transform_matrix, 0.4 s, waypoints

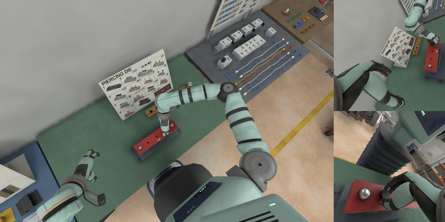R 382 -111 991, 0 -1 -100, -83 56 -1, 21, tips 13 22 104, 21 56 105, 5 56 105. L 380 224 1229, 0 0 -100, -87 50 0, 66, tips 12 0 104, 20 -79 105, 5 -79 105. Base. Camera 244 64 1844, 24 -27 -93, -60 -80 8
right matrix: -0.563 -0.826 0.001 0.382 -0.826 0.563 -0.009 -0.111 0.007 -0.005 -1.000 0.991; gripper: 0.021; thumb: 0.013 0.022 0.104; index: 0.021 0.056 0.105; middle: 0.005 0.056 0.105
left matrix: -0.499 -0.866 -0.003 0.380 -0.866 0.499 -0.003 0.224 0.004 0.001 -1.000 1.229; gripper: 0.066; thumb: 0.012 0.000 0.104; index: 0.020 -0.079 0.105; middle: 0.005 -0.079 0.105
base: 0.000 0.000 0.000

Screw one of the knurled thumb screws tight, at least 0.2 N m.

right matrix: -0.975 -0.222 0.002 0.381 -0.222 0.975 0.000 -0.112 -0.002 -0.001 -1.000 0.990; gripper: 0.022; index: 0.021 0.057 0.105; middle: 0.005 0.057 0.105
left matrix: -0.499 -0.867 -0.002 0.380 -0.867 0.499 -0.002 0.223 0.003 0.001 -1.000 1.229
